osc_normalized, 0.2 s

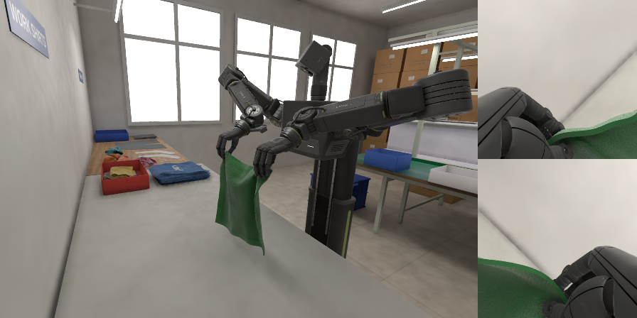R 472 -27 317, 27 2 -96, 96 8 28, 0, tips 15 38 102, 19 49 105, 3 45 104, -11 42 102, -23 44 92. L 472 202 318, 27 -2 -96, -96 9 -27, 0, tips 15 -36 104, 18 -48 106, 3 -44 104, -11 -40 102, -23 -42 92. Base. Camera 842 714 514, -49 -84 -24, -87 49 3

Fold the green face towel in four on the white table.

[-0.003, 0.095, -0.004, 0.000, 0.000, 0.000, 1.00, 0.000, 0.000, 0.000, 0.000, 0.000, 0.000, 0.000, 0.000, 0.000, 0.000, 0.000, 0.000, 0.000, 0.000, 0.000, -0.001, 0.091, 0.001, 0.002, -0.006, 0.000, 1.00, 0.000, 0.000, 0.000, 0.000, 0.000, 0.000, 0.000, 0.000, 0.000, 0.000, 0.000, 0.000, 0.000, 0.000, 0.000, 0.000, 0.000, 0.000]
